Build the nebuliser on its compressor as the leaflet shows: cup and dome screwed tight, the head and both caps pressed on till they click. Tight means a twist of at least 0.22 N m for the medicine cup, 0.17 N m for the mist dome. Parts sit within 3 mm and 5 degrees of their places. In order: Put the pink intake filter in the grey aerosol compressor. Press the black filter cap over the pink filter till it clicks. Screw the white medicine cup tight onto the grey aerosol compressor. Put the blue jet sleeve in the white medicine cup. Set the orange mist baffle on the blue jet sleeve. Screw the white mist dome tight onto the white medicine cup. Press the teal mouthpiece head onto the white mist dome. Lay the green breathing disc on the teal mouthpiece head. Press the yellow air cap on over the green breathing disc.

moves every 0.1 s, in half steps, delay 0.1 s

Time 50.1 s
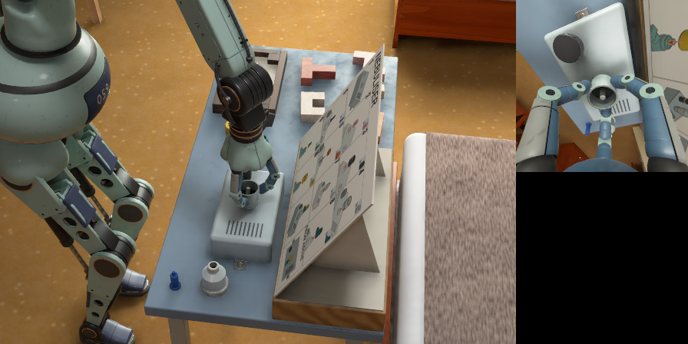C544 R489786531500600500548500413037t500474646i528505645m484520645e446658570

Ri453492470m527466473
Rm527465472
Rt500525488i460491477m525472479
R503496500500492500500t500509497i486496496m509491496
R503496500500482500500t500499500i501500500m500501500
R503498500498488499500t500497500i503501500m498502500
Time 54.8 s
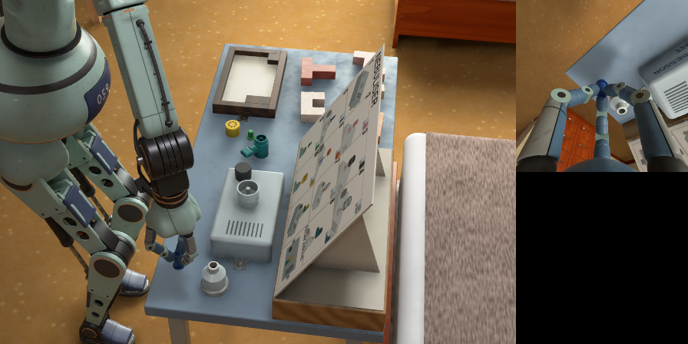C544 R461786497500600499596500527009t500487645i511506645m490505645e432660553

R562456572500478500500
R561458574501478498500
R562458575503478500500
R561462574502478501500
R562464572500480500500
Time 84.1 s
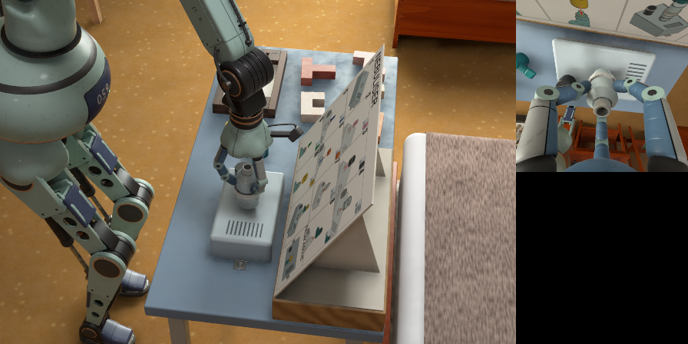C544 R490778532500600500443500418036t500474645i523513645m477512645e444653572

hold
hold
R501500498500544500500m538481472
R501500498500590500500
R501500498500606500500
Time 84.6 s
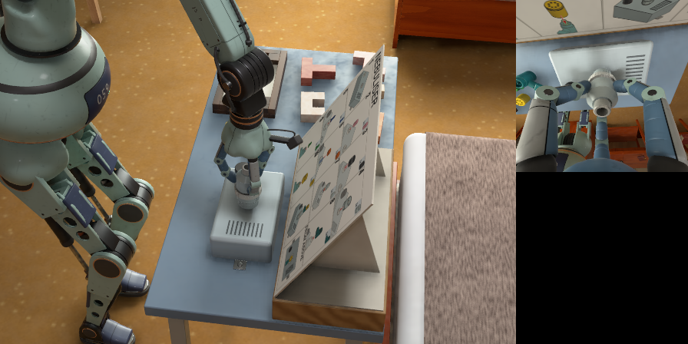C544 R490778532500600500419500441036t500474645i523513645m478513645e444653572

R501500498500602500500
R501500498500564500500
R501498498500522500500
hold
hold
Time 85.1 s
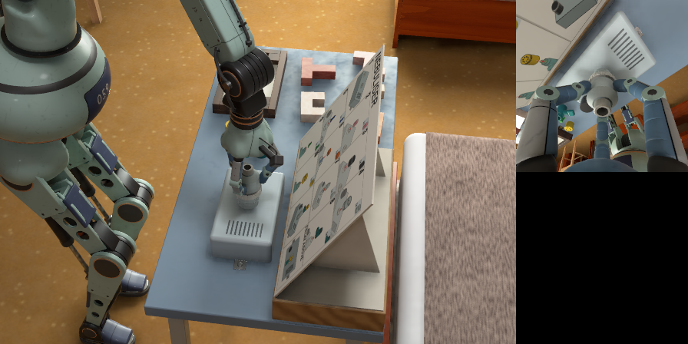C544 R490778532500600500401500487036t500474644i524513645m478513645e444653572

R501498498500534500500
R501500498500570500500
R501500498500584500500
R500498497500580500500t500522489i469485482m529482481
R500498497500550500500t500508497i487496496m510492496
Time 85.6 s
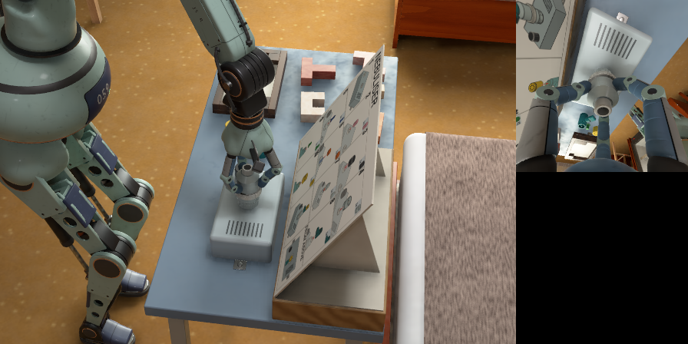C544 R490778532500600500409500541037t500474644i527510645m481516645e444653572

Rt500499500i498503500m497498500
Rt500498500i499503500m496499500
R497500497500492500500i499503500
R500500500500456500500i499502500m499497500
R500500500500418500500
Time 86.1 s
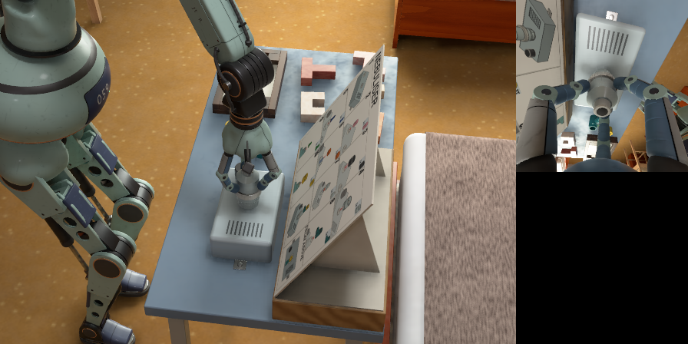C544 R490778532500600500406500535042t500471645i527512646m477517645e444653572

R500500500500400500500m500498500
R500500500500398500500
R500500500501398498500m502499499
R500500500501398498500
R500500500500398500500
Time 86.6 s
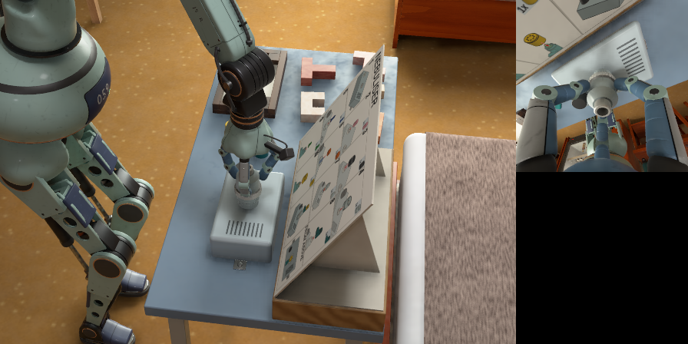C544 R490778532500600500417500444042t500472645i527513646m475515645e444653572

R500500500500398500500m503500499
R500500500501398498500
R500500497501396498500
R501500498500398500500m503500500
R500500500500398500500
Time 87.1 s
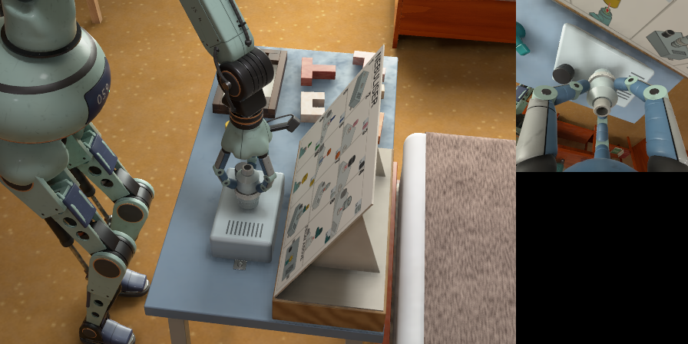C544 R490778532500600500500500400042t500471645i527513646m476515645e444653572

R500500500500398500500m504500500
R501500498500404500500t500501502i496500501m499500501
R502500501500440500500t500496502m497500501
R500500500500476500500i496499500
Rt500501500i499500500m501499500
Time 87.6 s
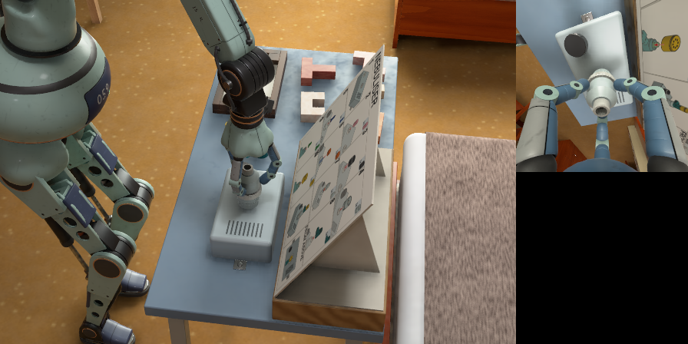C544 R490777532500600499561499421044t500468647i524514647m474515647e444653572

R500502500500502500500t500513496i486492494m515491494
R500500500500520500500t500523491i474485485m527484486
R500500500500534500500t500531484i463479473m537478474
R500500500500526500500t500532482i461479470m538476471
Ri459481470m535475472
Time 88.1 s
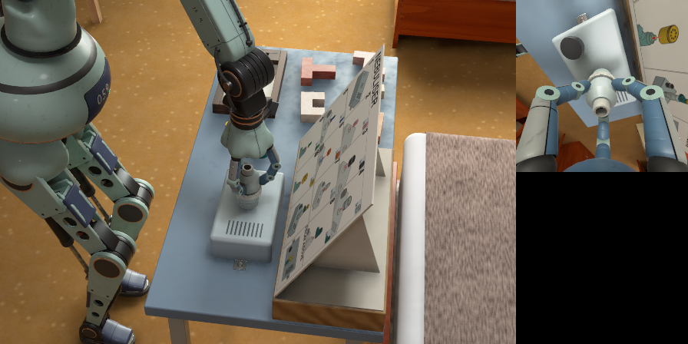C544 R490778531500600499548500412036t500473645i525510646m481516645e444653572

Ri458483470m533473472
R502498501
Rt500524488i467485480m526478481
R502498501500496500500t500509497i487495495m510492495
R502498501500490500500t500499500i501500500m499500500
Rt500497500i502501500m498502500
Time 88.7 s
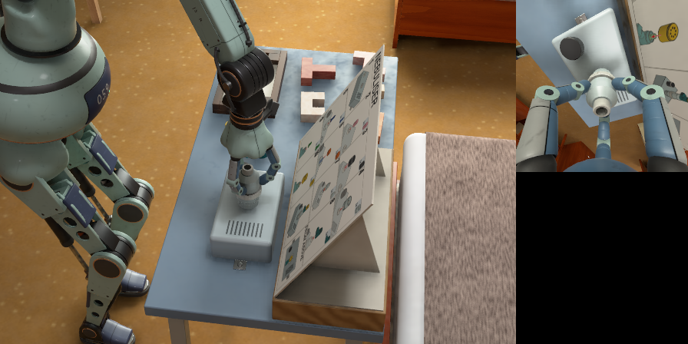C544 R490778531500600499551499414039t500472646i525511646m479517646e444653572

R502500501500498500500t500495500i504501500m497502500
Rt500493500i506505500m493502500
R500500500i504506500m491501500
R500496500t500498501m494500501
R500478500t500500501m497499501
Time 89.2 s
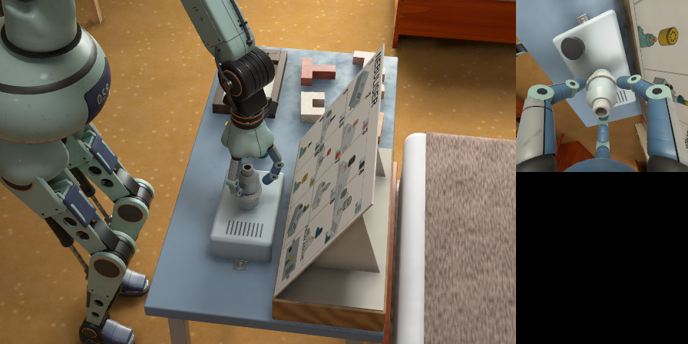C544 R490777532500600499552499415055t500464646i531517646m470519646e444653572

R500456500500496500500t500503501i496499501m503497501
R497438500500478500500t500505500m504497500
R499428502502454501500t500505500i496498500m505497500
R501424511502432501500t500504499i495497498m505496498
R504434524500420500500t500511496i486492494m514491494
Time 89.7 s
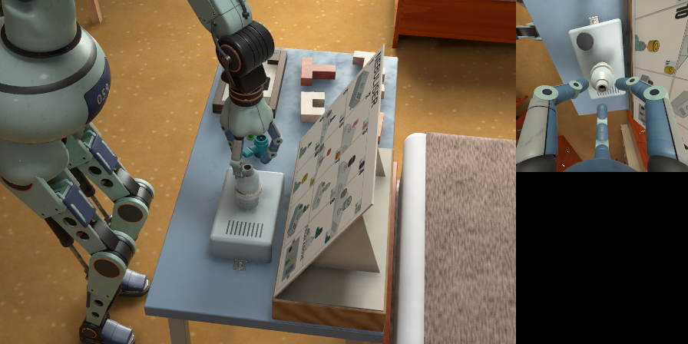C544 R490761533500600500576500435044t500470646i526515646m474515647e438644577

R506468546500416500500t500501500i499500500m500499500
R508502566502412501500t500497501m496502502
R507528570502412501500
R506540568503414500500t500498501
R508542566503414500500m499501500
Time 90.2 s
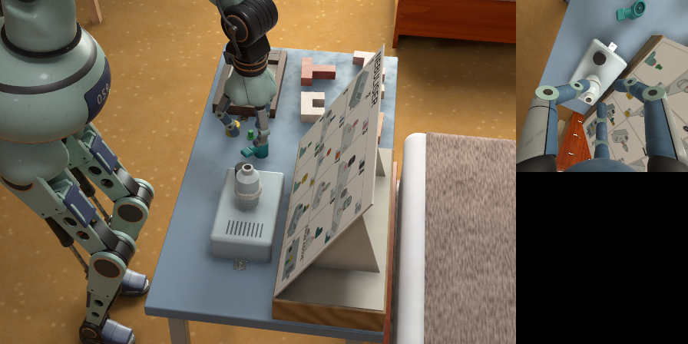C544 R492761549500600500599500511042t500471646i525515646m475514647e438641585

R506542565500414500500
R506544565500412500500
R506544565501414498500
R506542565501414498500
R506542565500414500500
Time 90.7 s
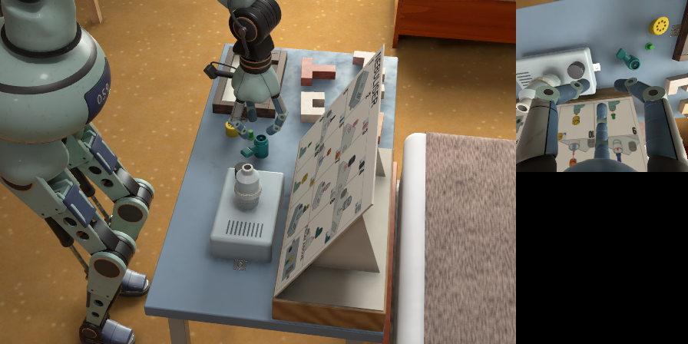C544 R494773567500600500559500581043t500471647i525515646m474515646e444644590

R506544565500414500500
R505546563503416500500
R505548556503424500500
R504552548500436500500
R503546528500462500500
